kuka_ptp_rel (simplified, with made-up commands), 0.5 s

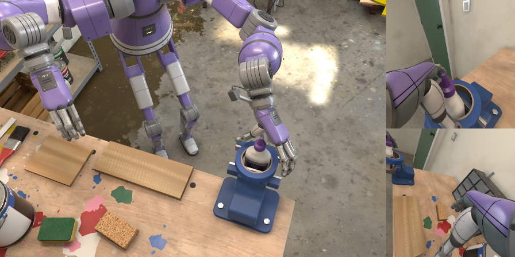R joints 9 112 42 111 96 -71 37, 482 -320 1164, 0 0 -100, 100 0 0, 96, tips 15 -12 123, 21 106 124, 4 106 125, -13 107 122. L joints 105 20 -57 66 43 -72 69, 733 80 1036, 17 -39 -91, -92 -39 0, 96, tips 15 29 113, 21 -122 114, 4 -123 115, -13 -122 112. Torso joints 409. Camera 1063 -197 1793, -54 17 -83, 40 91 -7

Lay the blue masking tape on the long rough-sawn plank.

L: PTP_REL {A1 -0.65, A2 -0.61, A3 -0.20, A4 -0.68, A5 -0.67, A6 0.87, A7 0.19}
L: SET_thumb({thumb_x 0.1, thumb_y -3.0, thumb_z 1.9})
L: SET_index({index_x -0.1, index_y 3.5, index_z 2.2})
L: SET_middle({middle_x 0.0, middle_y 3.8, middle_z 2.5})
